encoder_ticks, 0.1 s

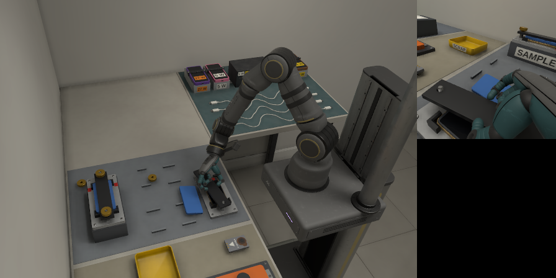R joints 58 33 12 126 -116 -51 80, 363 -84 42, -10 59 -80, 98 19 2, 22, tips 14 15 91, 14 62 92, 5 37 53. Torso joints 558. Base. Camera 691 717 988, -27 -72 -64, -95 32 4
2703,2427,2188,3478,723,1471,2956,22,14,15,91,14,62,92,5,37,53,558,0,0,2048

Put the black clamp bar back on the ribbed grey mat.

2701,2418,2188,3480,722,1468,2964,7,15,34,85,17,44,84,5,37,53,558,0,0,2048
